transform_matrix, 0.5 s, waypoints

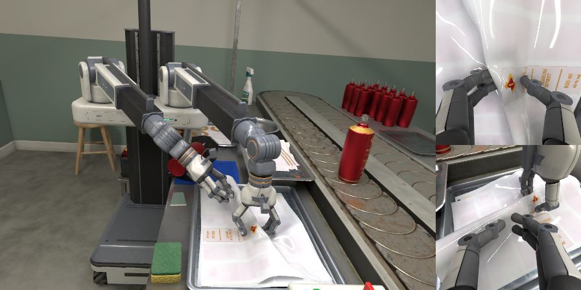R 605 366 71, 27 77 -58, 95 -32 1, 9, tips 0 -14 146, 12 13 147, -12 13 147. L 707 436 19, 7 1 -100, 0 -100 -1, 38, tips 0 29 144, 12 -30 145, -12 -22 143. Camera 1325 284 529, -92 5 -38, 3 100 7
right matrix: 0.183 0.946 0.267 0.605 0.554 -0.323 0.767 0.366 0.812 0.008 -0.583 0.071; gripper: 0.009; thumb: 0.000 -0.014 0.146; index: 0.012 0.013 0.147; middle: -0.012 0.013 0.147
left matrix: 0.997 0.000 0.071 0.707 0.000 -1.000 0.012 0.436 0.071 -0.012 -0.997 0.019; gripper: 0.038; thumb: 0.000 0.029 0.144; index: 0.012 -0.030 0.145; middle: -0.012 -0.022 0.143

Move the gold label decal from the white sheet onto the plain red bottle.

right matrix: 0.183 0.946 0.267 0.605 0.554 -0.323 0.767 0.366 0.812 0.007 -0.584 0.071; gripper: 0.010
left matrix: 0.998 0.003 0.068 0.707 0.003 -1.000 0.009 0.437 0.068 -0.009 -0.998 0.018; gripper: 0.072; thumb: 0.000 0.045 0.146; index: 0.012 -0.043 0.147; middle: -0.012 -0.044 0.147
